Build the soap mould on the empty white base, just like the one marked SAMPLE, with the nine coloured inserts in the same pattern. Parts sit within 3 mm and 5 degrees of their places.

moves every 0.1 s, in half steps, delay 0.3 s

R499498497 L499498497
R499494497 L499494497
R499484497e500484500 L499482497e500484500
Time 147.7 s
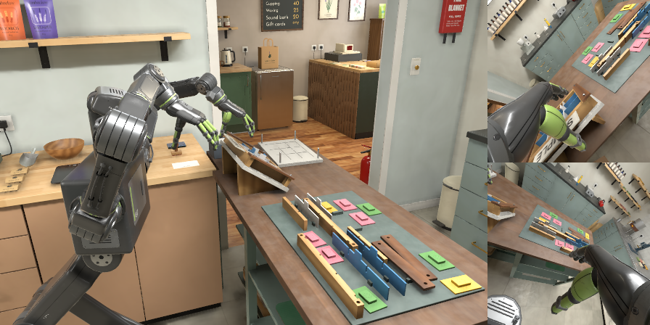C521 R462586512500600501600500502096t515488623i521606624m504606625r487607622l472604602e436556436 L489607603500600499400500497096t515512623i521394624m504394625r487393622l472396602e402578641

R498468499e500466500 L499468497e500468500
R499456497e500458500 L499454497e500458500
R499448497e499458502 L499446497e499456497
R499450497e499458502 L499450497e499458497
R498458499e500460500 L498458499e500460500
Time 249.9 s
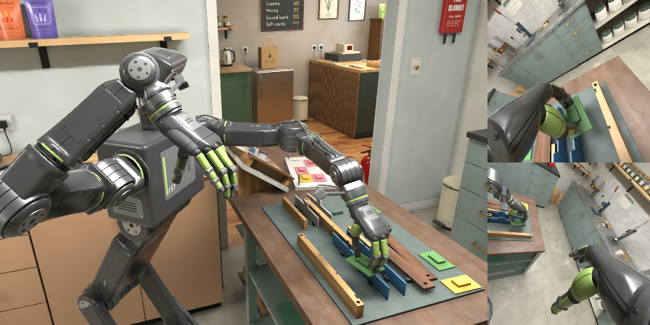C521 R480571412501600501591500459096t515488623i521606624m504606625r487607622l472604602e405567388 L572643458500600499444501583035t516479624i524429625m507429625r490458556l478458551e538589555

L494496611502462501500
L493498613502462501500
L493498613502462501500
L494498611502462501500
L494500611502462501500e473498573
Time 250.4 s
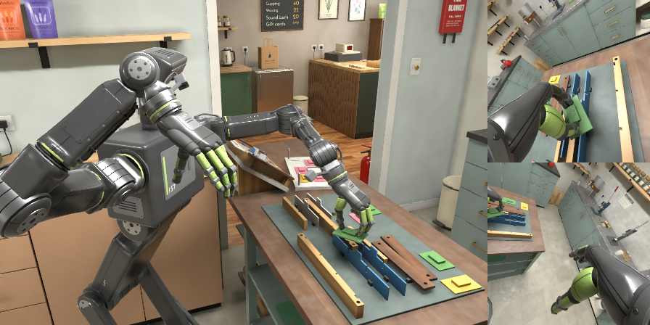C521 R480572411501600501591500459096t515488623i521606624m504606625r487607622l472604602e405567388 L570641488500600499418501557035t516479624i524429625m507429625r490458556l478458551e536586581

L494500611502462501500e469498573
L494498611502462501500e465504571
L493498613502462501500e461504566
L493500613502462501500e458504563
L494500611502462501500
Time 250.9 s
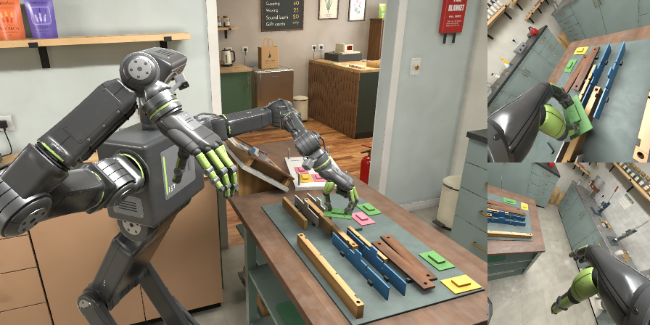C521 R480571412501600501591500459096t515488623i521606624m504606625r487607622l472604602e405567388 L568640521500600498402500521035t516479624i524429625m507429625r490458556l478458551e527586602

L494496611502462501500
L492498610502462501500
L492498610502462501500
L492498610502462501500
L492498610502462501500
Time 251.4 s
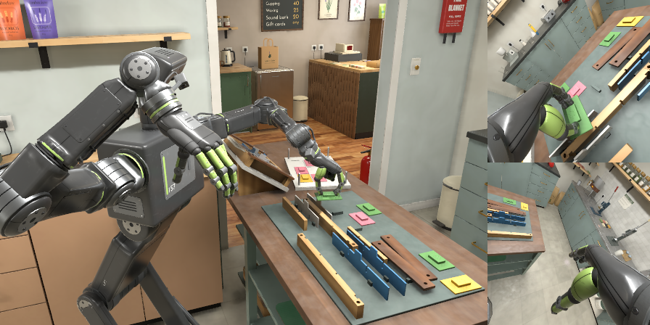C521 R480571412501600501591500459096t515488623i521606624m504606625r487607622l472604602e405567388 L567641548500600499401500489035t516479624i524429625m507429625r490458556l478458551e514589620

L492498610502462501500
L492498610500464500500
L490498609500464500500
L490498609503462499500
L491498607503462499500
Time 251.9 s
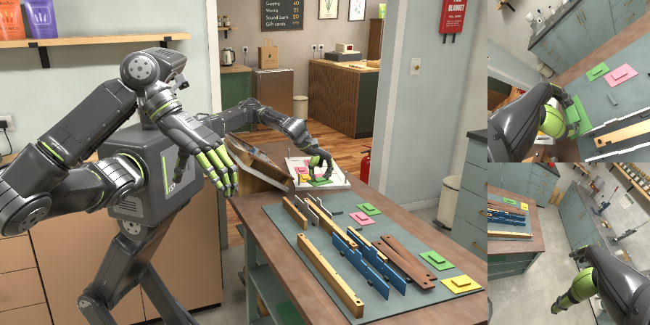C521 R480571412501600501591500459096t515488623i521606624m504606625r487607622l472604602e405567388 L565641581500600499413499451035t516479624i524429625m507429625r490458556l478458551e498592632

L491498607500462500500
L492498610500462500500e461514512
L493496608502462501500e465516510
L491496607502462501500
L491498607500462500500
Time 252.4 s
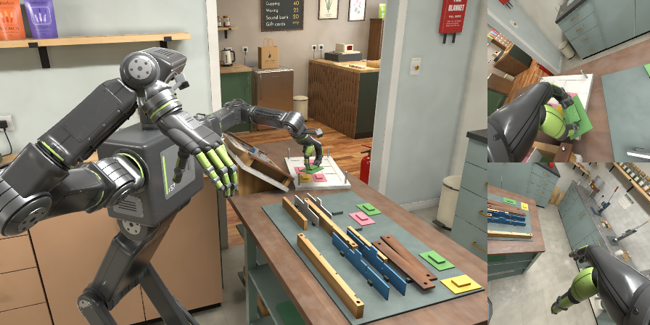C521 R480571412501600501591500459096t515488623i521606624m504606625r487607622l472604602e405567388 L563641608500600498433499426035t516479624i524429625m507429625r490458556l478458551e484595638

L491502607502462501500
L491500607503462499500
L492504605503464499500
L492512605501464498500
L493524601500464500500
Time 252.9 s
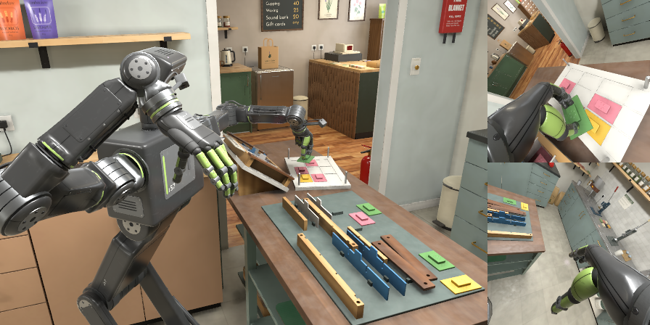C521 R480571412501600501591500459096t515488623i521606624m504606625r487607622l472604602e405567388 L561641638499600498464498407035t516479624i524429625m507429625r490458556l478458551e479596639

L492536595502466501500
L494550578503472499500
L497560555501480498500
L497552529501488498500
L498536511
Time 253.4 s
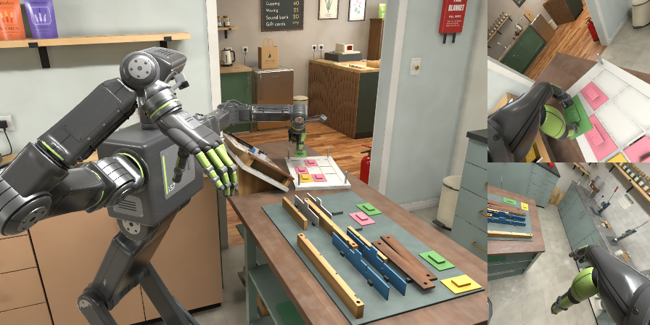C521 R480571412501600501591500459096t515488623i521606624m504606625r487607622l472604602e405567388 L560648666499600498497498400035t516479624i524429625m507429625r490458556l478458551e482595639

L497516501
hold
hold
hold
hold
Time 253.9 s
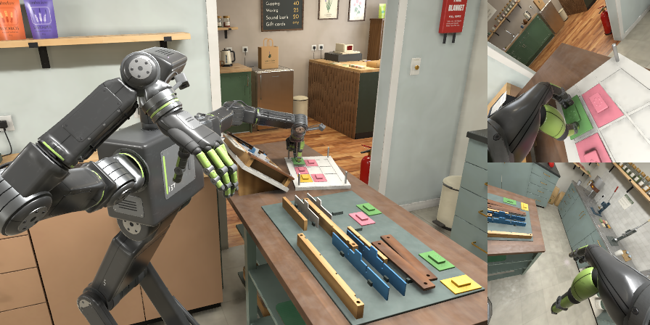C521 R480571412501600501591500459096t515488623i521606624m504606625r487607622l472604602e405567388 L559659672500600498504498400035t516479624i524429625m507429625r490458556l478458551e485595638

hold
hold
L500496493
hold
hold
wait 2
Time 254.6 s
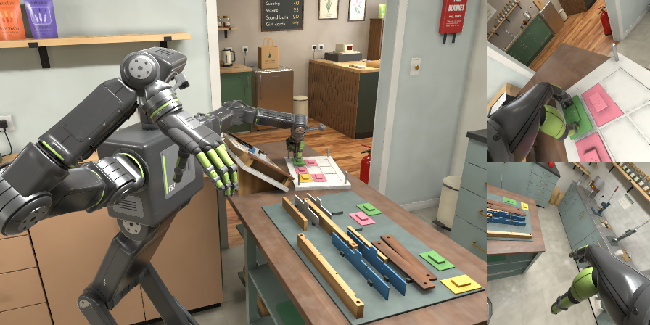C521 R480571412501600501591500459096t515488623i521606624m504606625r487607622l472604602e405567388 L559659672500600499504499400035t516479624i524429625m507429625r490458556l478458551e485595638

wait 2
L498498499
L500502500
L501506503
L502508501
L501508498501502498500
L498506499
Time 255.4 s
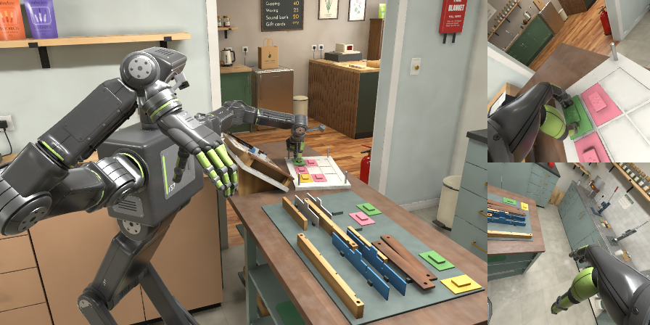C521 R480571412501600501591500459096t515488623i521606624m504606625r487607622l472604602e405567388 L560661672500600498504499400035t516479624i524429625m507429625r490458556l478458551e486595637

L497502498500500500500
hold
hold
hold
hold
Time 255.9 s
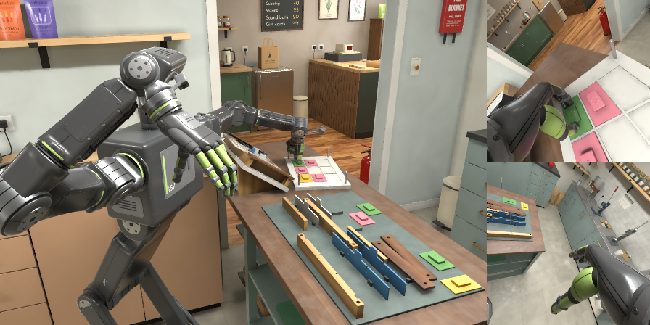C521 R480571412501600501591500459096t515488623i521606624m504606625r487607622l472604602e405567388 L560662672500600499504499400035t516479624i524429625m507429625r490458556l478458551e486595637

Lt501491499i500504500m499504499
Lt500499500i500501500m500501500
Lt500502500i500498500m500498500
L498498499t500504500i500496500m500496500
Lt500506500i500493500m500492500r500501502l500501501
